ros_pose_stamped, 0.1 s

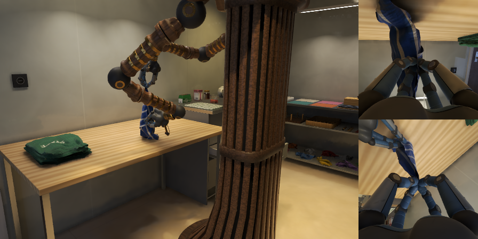R 645 46 1170, 40 0 -92, 91 -9 39, 1, tips 0 -13 173, 11 1 172, 0 8 171, -8 -2 171. L 602 74 937, 94 6 -34, -29 69 -67, 0, tips 0 7 181, 14 -5 181, 2 -11 182, -11 1 184. Base. Camera -670 1101 1319, 68 -70 -22, -72 -69 0
right_pose: {position: {x: 0.6455, y: 0.0457, z: 1.1698}, orientation: {x: 0.723, y: 0.661, z: 0.147, w: 0.138}}
right_gripper: {position: 0.0014}
right_thumb: {thumb_x: 0.0000, thumb_y: -0.0130, thumb_z: 0.1734}
right_index: {index_x: 0.0111, index_y: 0.0015, index_z: 0.1720}
right_middle: {middle_x: -0.0003, middle_y: 0.0080, middle_z: 0.1706}
right_ring: {ring_x: -0.0084, ring_y: -0.0024, ring_z: 0.1707}
left_pose: {position: {x: 0.6025, y: 0.0744, z: 0.9374}, orientation: {x: -0.341, y: 0.745, z: -0.202, w: 0.536}}
left_gripper: {position: 0.0000}
left_thumb: {thumb_x: 0.0000, thumb_y: 0.0075, thumb_z: 0.1806}
left_index: {index_x: 0.0137, index_y: -0.0045, index_z: 0.1810}
left_middle: {middle_x: 0.0024, middle_y: -0.0110, middle_z: 0.1824}
left_ring: {ring_x: -0.0108, ring_y: 0.0011, ring_z: 0.1840}
base: {forward: 0.0000, left: 0.0000, turn_left: 0.000}

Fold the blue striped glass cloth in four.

right_pose: {position: {x: 0.6496, y: 0.0457, z: 1.1679}, orientation: {x: 0.698, y: 0.688, z: 0.141, w: 0.140}}
right_gripper: {position: 0.0000}
right_thumb: {thumb_x: 0.0000, thumb_y: 0.0060, thumb_z: 0.1596}
right_index: {index_x: -0.0174, index_y: 0.0000, index_z: 0.1496}
right_middle: {middle_x: 0.0003, middle_y: -0.0180, middle_z: 0.1502}
right_ring: {ring_x: 0.0174, ring_y: 0.0004, ring_z: 0.1502}
left_pose: {position: {x: 0.5896, y: 0.0724, z: 0.9442}, orientation: {x: -0.342, y: 0.753, z: -0.196, w: 0.527}}
left_thumb: {thumb_x: 0.0000, thumb_y: -0.0286, thumb_z: 0.1522}
left_index: {index_x: -0.0377, index_y: 0.0002, index_z: 0.1376}
left_middle: {middle_x: 0.0000, middle_y: 0.0415, middle_z: 0.1369}
left_ring: {ring_x: 0.0482, ring_y: 0.0004, ring_z: 0.1374}
base: {forward: 0.0001, left: 0.0001, turn_left: 0.000}
